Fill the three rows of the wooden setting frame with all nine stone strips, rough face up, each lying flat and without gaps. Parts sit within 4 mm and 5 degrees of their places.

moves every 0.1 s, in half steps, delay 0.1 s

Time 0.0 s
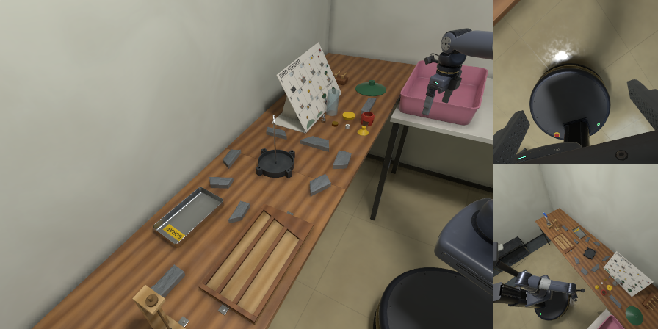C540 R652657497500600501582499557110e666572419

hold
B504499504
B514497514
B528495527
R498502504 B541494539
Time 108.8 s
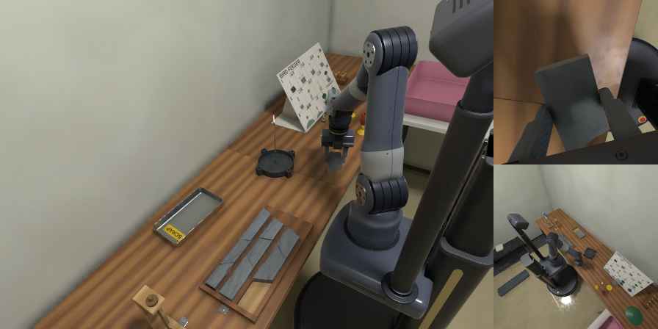C540 R561695478499600500600501491052e572572425

R462486446498462501500
R462488446500462500500
R463488448501462502500
R464488445499462503500
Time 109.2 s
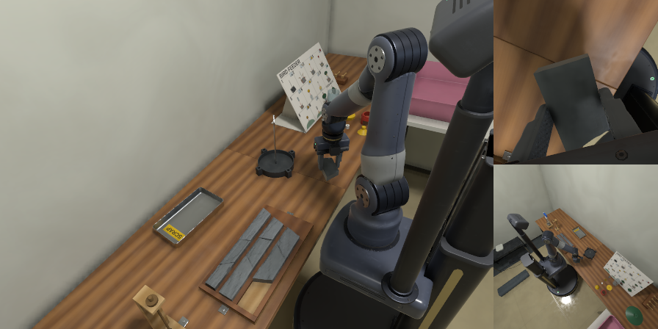C540 R554693468499600500599501517052e571570418

R464490445499462503500
R462490446499462503500
R462490446498462501500
R464492445498462501500
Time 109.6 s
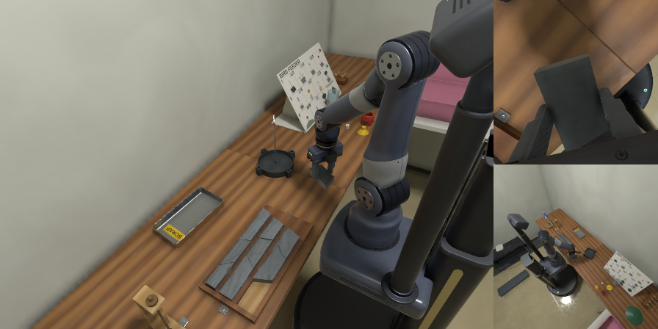C540 R546691456497600499590503544052e574569409

R465494446498462501500
R462494446497462502500
R462494446497462502500
R462494446499462503500
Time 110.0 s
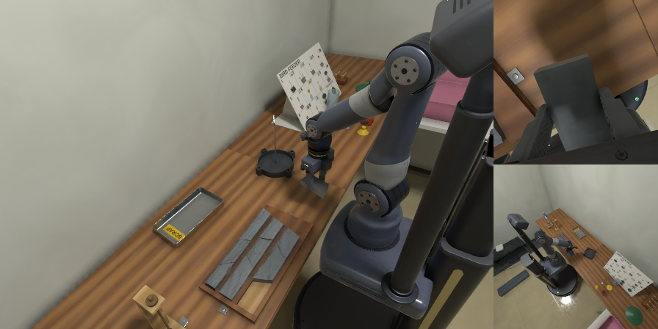C540 R537690442498600497571504570052e577569403

R464494445499462503500
R464496445498462501500
R462496446498462501500
R462498446497462502500
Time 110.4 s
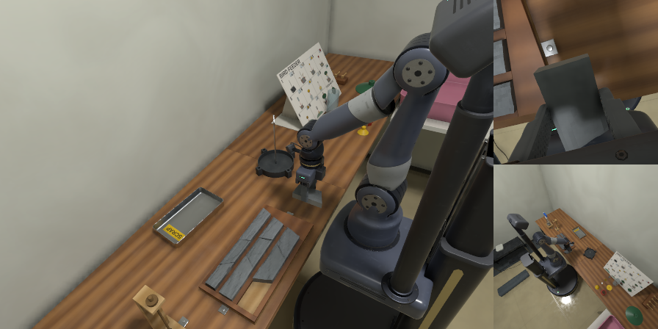C540 R529689430498600497548504588052e579569403

R462498446497462502500
R462498446498462501500
R462498446497462499500
R462500446497462499500
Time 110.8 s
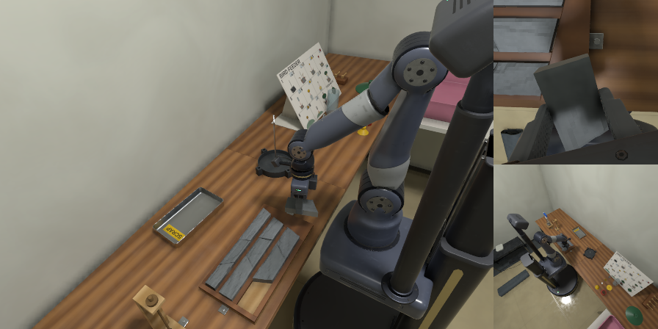C540 R522689420499600495524505597052e578569404

R462500446498462501500
R462500446498462501500
R462502446497462499500
R463502448496462500500
